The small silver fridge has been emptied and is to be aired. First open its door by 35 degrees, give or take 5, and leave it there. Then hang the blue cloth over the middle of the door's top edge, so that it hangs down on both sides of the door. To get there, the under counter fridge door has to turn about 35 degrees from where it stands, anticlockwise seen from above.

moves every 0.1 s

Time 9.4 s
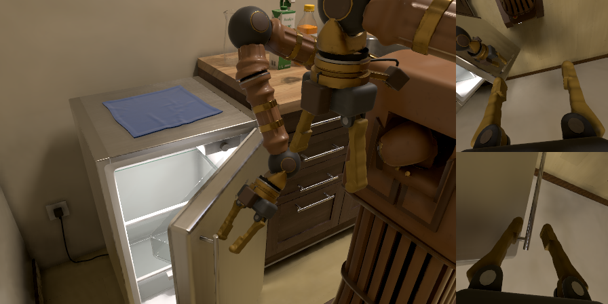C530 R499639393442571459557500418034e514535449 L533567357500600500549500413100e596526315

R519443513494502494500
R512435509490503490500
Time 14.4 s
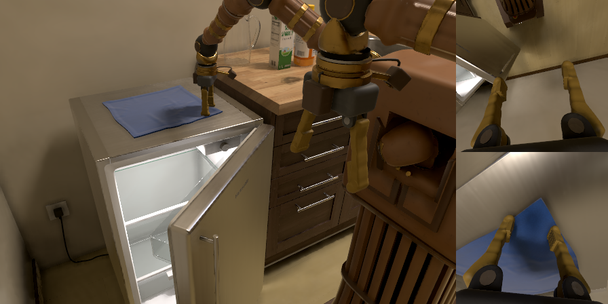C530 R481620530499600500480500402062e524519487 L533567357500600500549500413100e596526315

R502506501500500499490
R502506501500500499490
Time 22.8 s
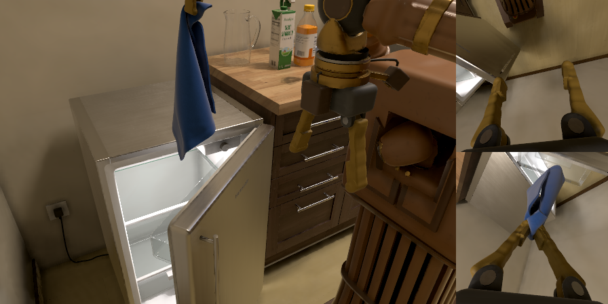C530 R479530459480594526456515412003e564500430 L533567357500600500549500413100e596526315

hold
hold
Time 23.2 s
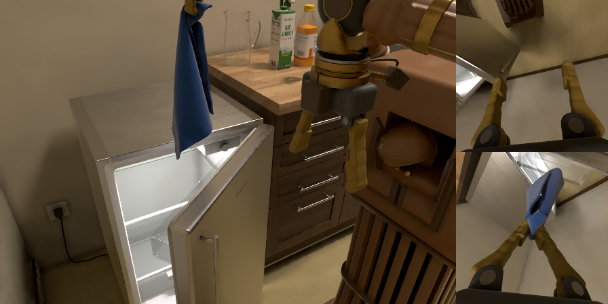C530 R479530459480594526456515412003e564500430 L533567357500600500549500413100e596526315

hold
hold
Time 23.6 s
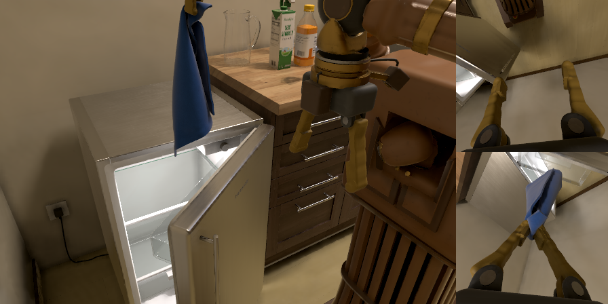C530 R479530459480594526456515412003e564500430 L533567357500600500549500413100e596526315

hold
hold
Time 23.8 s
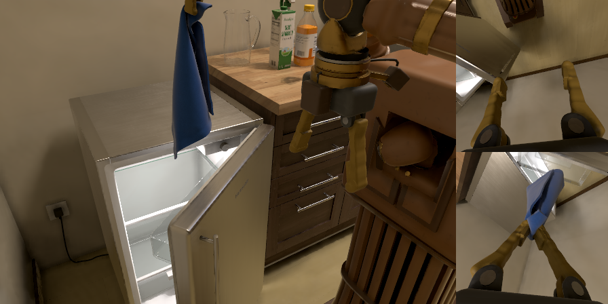C530 R479530459480594526456515412003e564500430 L533567357500600500549500413100e596526315

hold
hold
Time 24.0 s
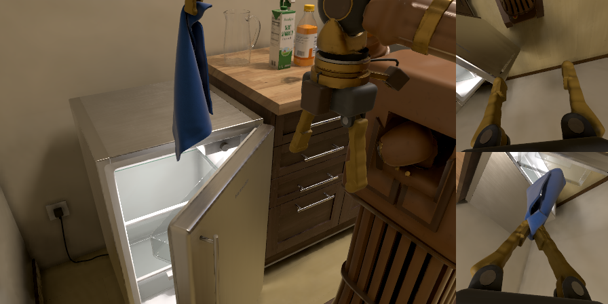C530 R479530459480594526456515412003e564500430 L533567357500600500549500413100e596526315

hold
hold
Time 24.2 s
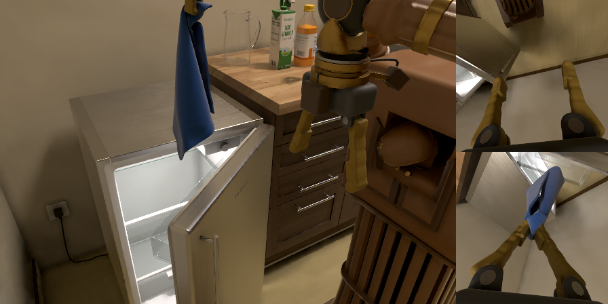C530 R479530459480594526456515412003e564500430 L533567357500600500549500413100e596526315

hold
hold
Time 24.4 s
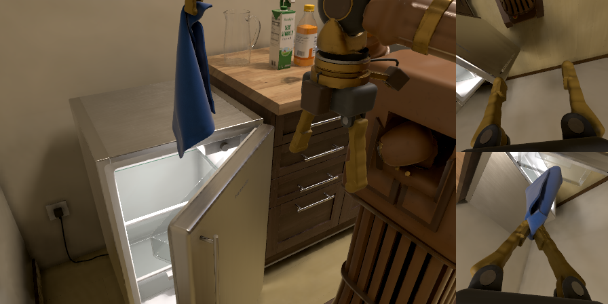C530 R479530459480594526456515412003e564500430 L533567357500600500549500413100e596526315

hold
hold
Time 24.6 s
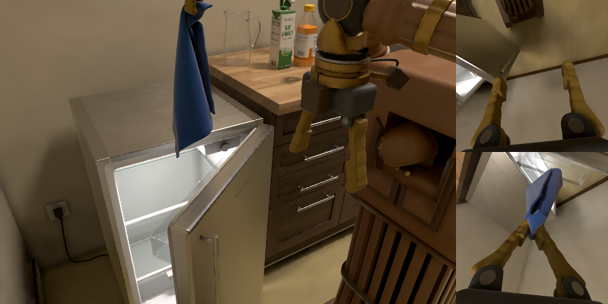C530 R479530459480594526456515412003e564500430 L533567357500600500549500413100e596526315

hold
hold
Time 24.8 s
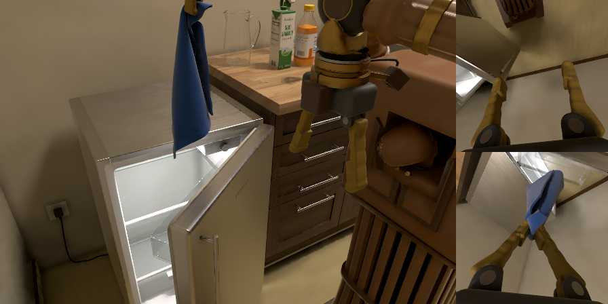C530 R479530459480594526456515412003e564500430 L533567357500600500549500413100e596526315

hold
hold
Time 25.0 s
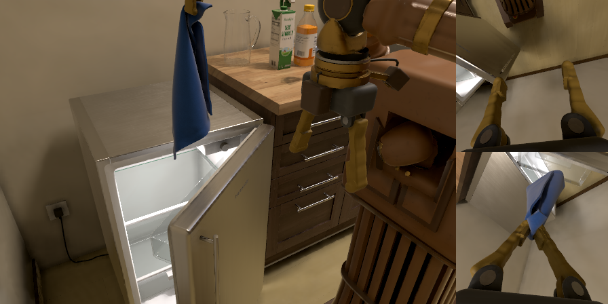C530 R479530459480594526456515412003e564500430 L533567357500600500549500413100e596526315

hold
hold
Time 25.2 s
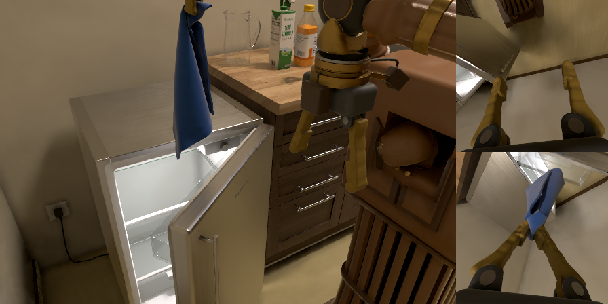C530 R479530459480594526456515412003e564500430 L533567357500600500549500413100e596526315

hold
hold
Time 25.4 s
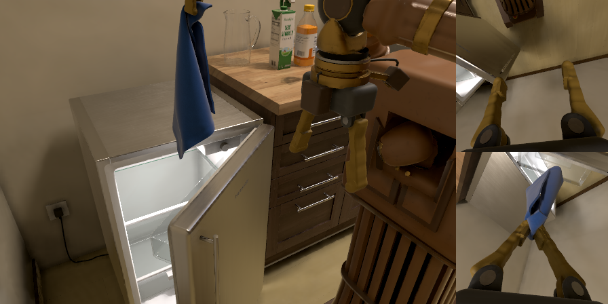C530 R479530459480594526456515412003e564500430 L533567357500600500549500413100e596526315

hold
R503508501e488504500
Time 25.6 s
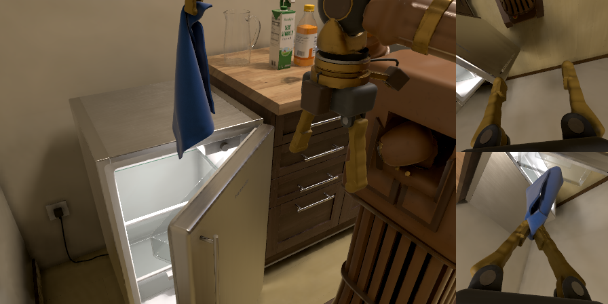C530 R479530459480594526456515412003e564500430 L533567357500600500549500413100e596526315

R505518500501501499500e491503501
R507534499502501497500e494502500
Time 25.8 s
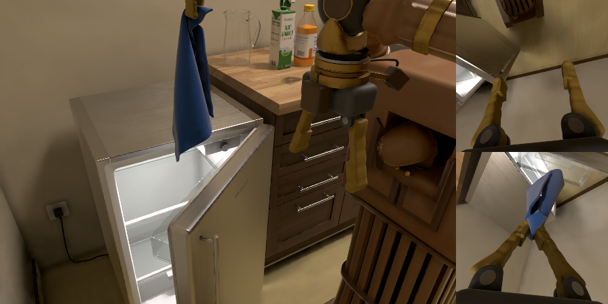C530 R479533459480594527455516412003e564500430 L533567357500600500549500413100e596526315

R510547498503501495500e493503499
R512559497504501493500e491502500
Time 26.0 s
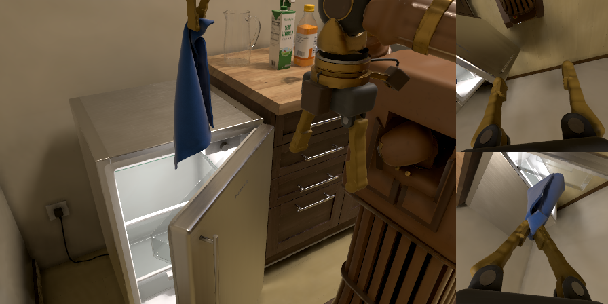C530 R480540459483594528455518412003e566500430 L533567357500600500549500413100e596526315

R513568496505502491500e487502503
R514572496505502491500e482502507
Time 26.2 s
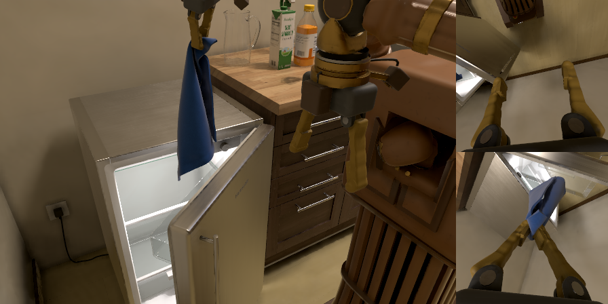C530 R482551458488594531455523414003e567499430 L533567357500600500549500413100e596526315

R515574495505502491500e476505506
R520572493505501491500e475506504
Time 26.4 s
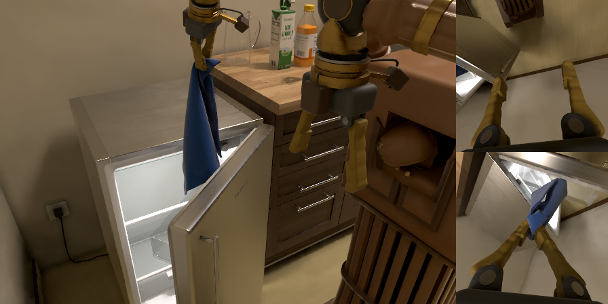C530 R484563457493594534455528415003e566498432 L533567357500600500549500413100e596526315

R527568489505501491500e475507503
R538559484506501490500e482505502
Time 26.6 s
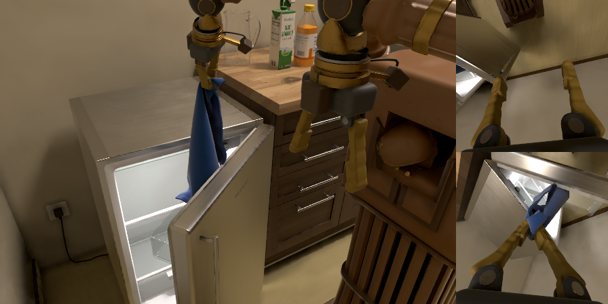C530 R488574455498593537456532416003e565498433 L533567357500600500549500413100e596526315

R548548479507502491500e489503501
R558534475508502491500e497500501
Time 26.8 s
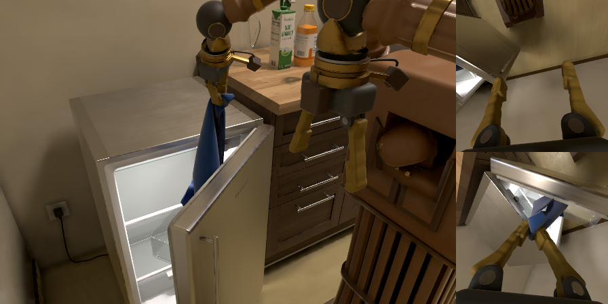C530 R495582452503591540457538418004e565498433 L533567357500600500549500413100e596526315

R563524473509502492500e501498502
R565521472509501492500e499499504
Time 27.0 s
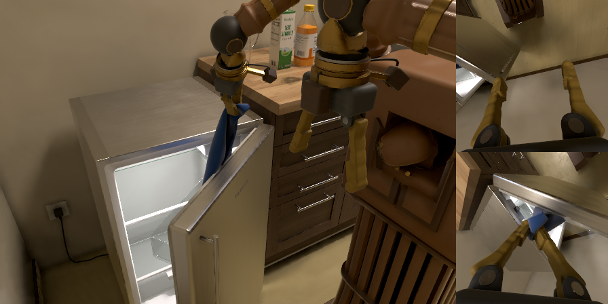C530 R505586448507589545458544420003e568497434 L533567357500600500549500413100e596526316

R563525473508501493500e491501504
R559533474506501494500e481504503
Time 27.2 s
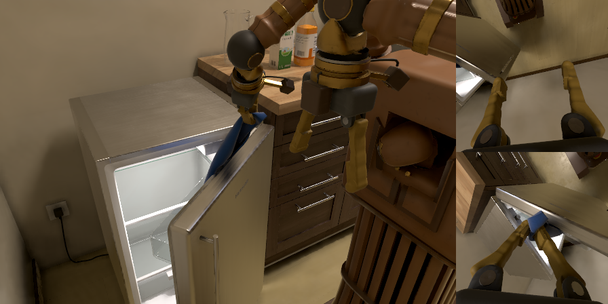C530 R514590443510586549460549422004e570496436 L533567357500600500549500413100e596526315

R554541476504501496500e470508501
R548549479503501497500e458514496
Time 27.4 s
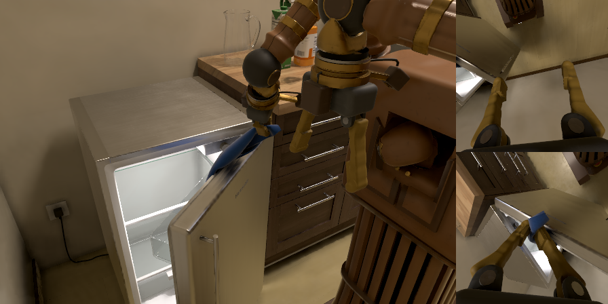C530 R523596440512585552461552424004e569495437 L533567357500600500549500413100e596526315

R543555481503501498500e450521490
R534560485e449529478
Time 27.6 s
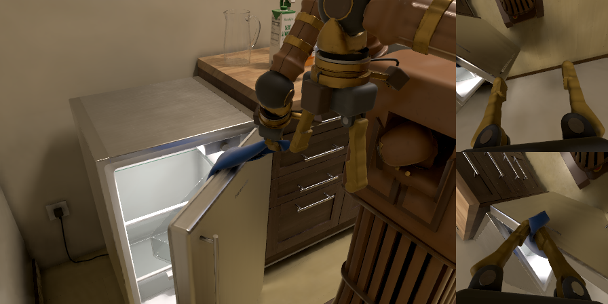C530 R529605437513584553461554425004e564497436 L533567357500600500549500413100e596526315

R526563489501500501500e450537471
R514565494500499504500e455542465
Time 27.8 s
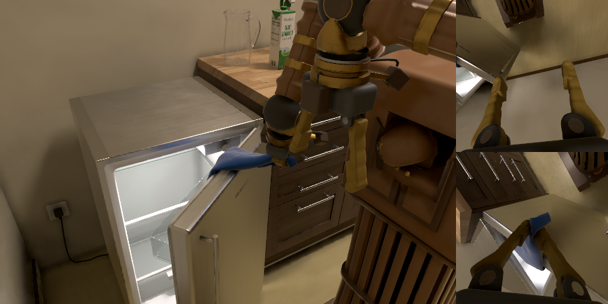C530 R532615435513583554461554426004e558501433 L533567357500600500549500413100e596526315

R505566499500498506500e454546467
R496565503499498507500e454550470
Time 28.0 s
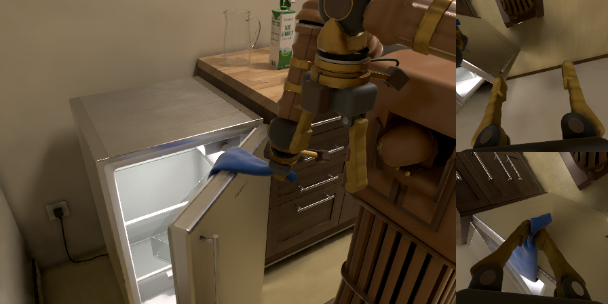C530 R533625435510583555460554426004e552507427 L533567357500600500549500413100e596526315

R489563506499498508500e455552475
R484557508499498508500e460551479
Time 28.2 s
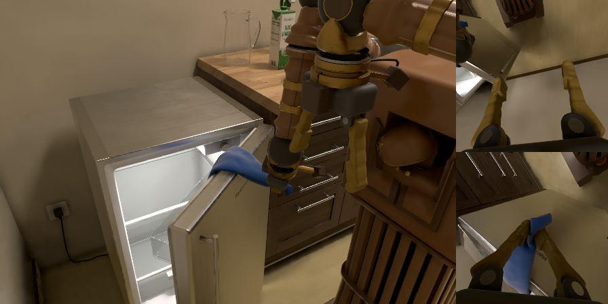C530 R531635436506584555458552425004e546514423 L533567357500600500549500413100e596526315

R480551510499498508500e466549482
R476545511499497507500e468546488
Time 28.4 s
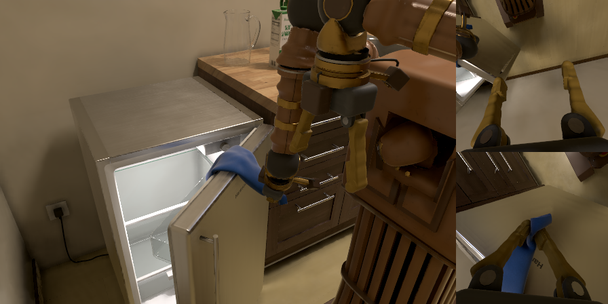C530 R528644437503584554457550425004e541521420 L533567357500600500549500413100e596526315

R474540513499498507500e472542491
R476533512499498506500e476537494
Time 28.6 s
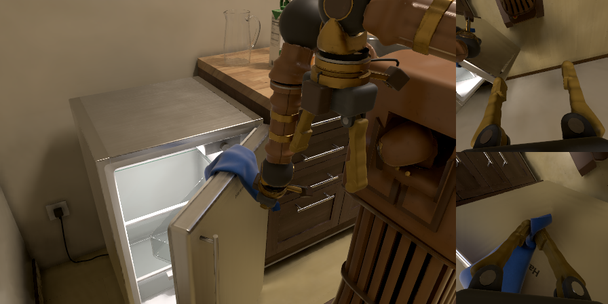C530 R524650439499584554456549424004e538527418 L533567357500600500549500413100e596526315

R481524510
R488514506500498503500
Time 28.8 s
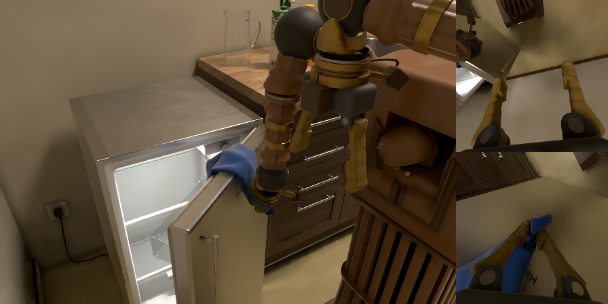C530 R521654440497584554456547424004e536531416 L533567357500600500549500413100e596526315

R494507504500499502500
hold
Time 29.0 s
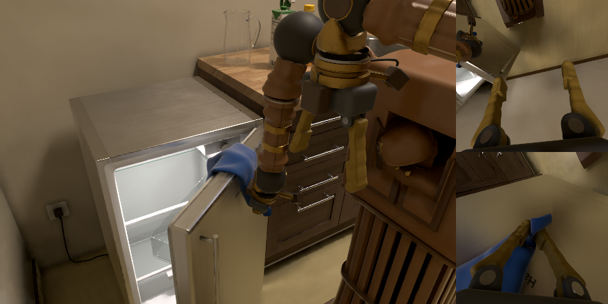C530 R520655441496584554456547424004e535533416 L533567357500600500549500413100e596526315

hold
hold
hold
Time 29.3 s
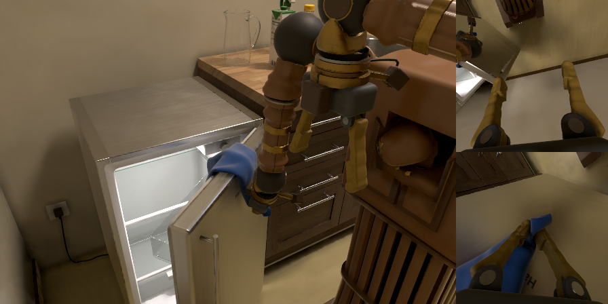C530 R519655441496584554456547424004e535533415 L533567357500600500549500413100e596526315

hold
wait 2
R502499500500500500540
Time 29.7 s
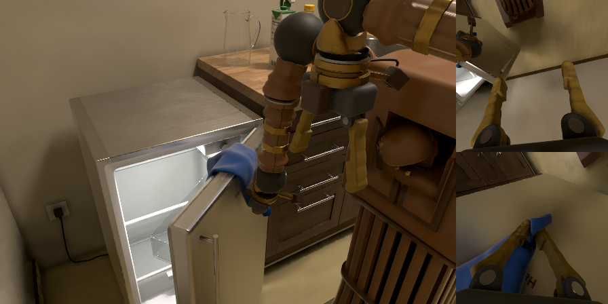C530 R519655441496584554456547424004e535533415 L533567357500600500549500413100e596526315

R502499500500500500540
R502499500500500500540
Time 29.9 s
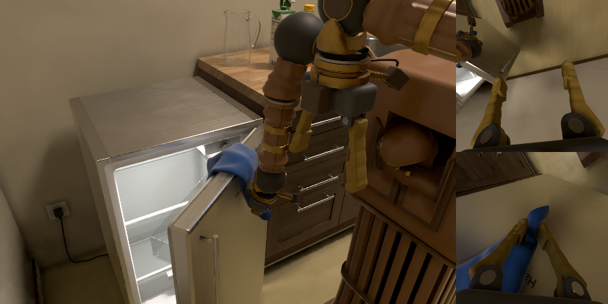C530 R519655441496584554456547424025e535533415 L533567357500600500549500413100e596526315

R501500501500500500535
R501500501
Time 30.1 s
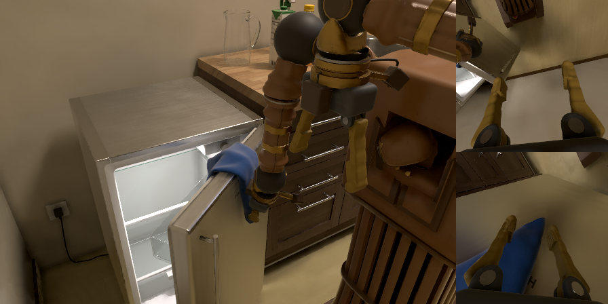C530 R519655441496584554456547424060e535533415 L533567357500600500549500413100e596526315

hold
R502499500500500500504
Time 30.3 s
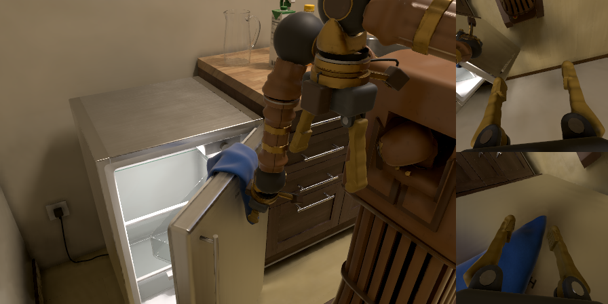C530 R519655441496584554456547424060e535533416 L533567357500600500549500413100e596526315

R504495496
R507489491500500501508
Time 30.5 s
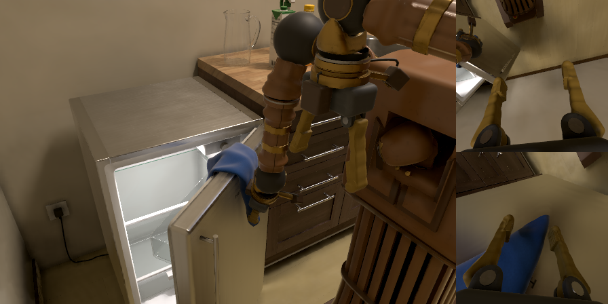C530 R520655441496584554456547424064e535533416 L533567357500600500549500413100e596526315

R512479484e501488508
R516471478500499500510e500482514
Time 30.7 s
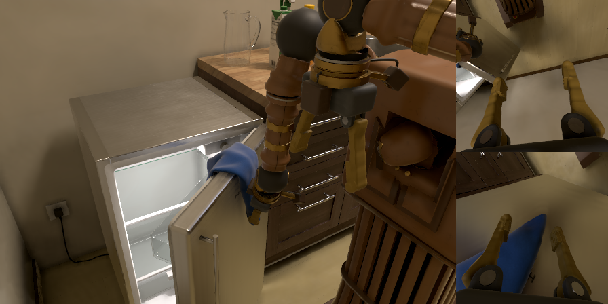C530 R521653439496584554455547424072e537531416 L533567357500600500549500413100e596526315

R521460475e502473520
R524451476500500500510e508467522
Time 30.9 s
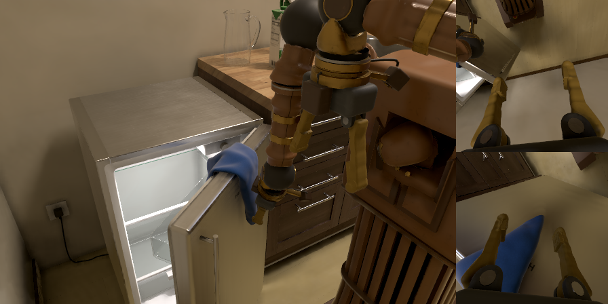C530 R523647435496584554456547424082e539526418 L533567357500600500549500413100e596526315

R527444484e514462524
R528441492500500500506e518460528
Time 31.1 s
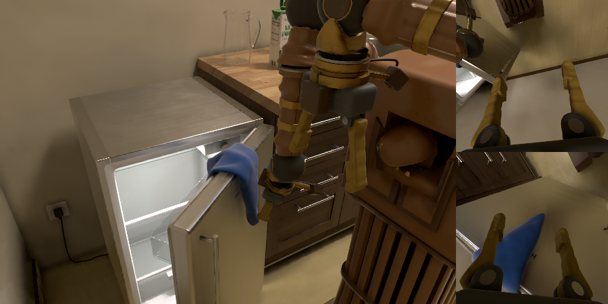C530 R527639431495584554456547423091e542519421 L533567357500600500549500413100e596526316

R527444501e517463530
R525449506500500499503e515468531
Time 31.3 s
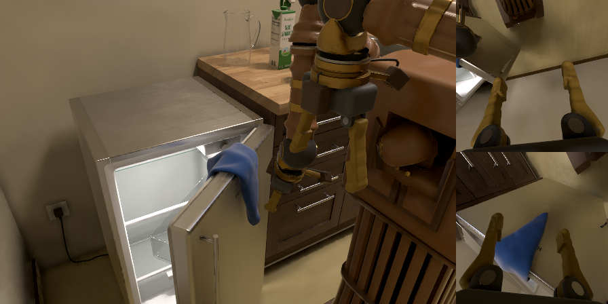C530 R531630431495584554456547423097e547511426 L533567357500600500549500413100e596526316

R520459507e510477526
R515469506e505485520
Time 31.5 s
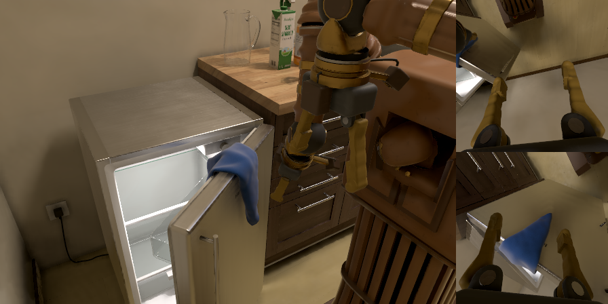C530 R535623432495584554456546423100e551506431 L533567357500600500549500413100e596526316

R510481504e498494511
R506490503e493501504
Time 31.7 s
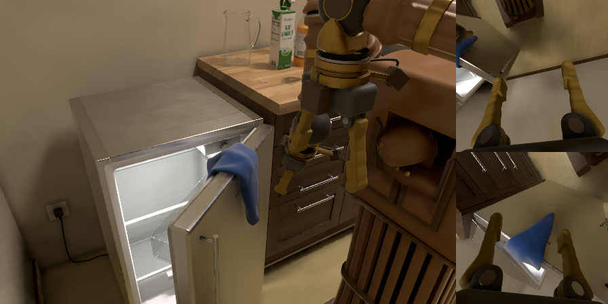C530 R536619432495584554456547423100e553503434 L533567357500600500549500413100e596526316

hold
hold
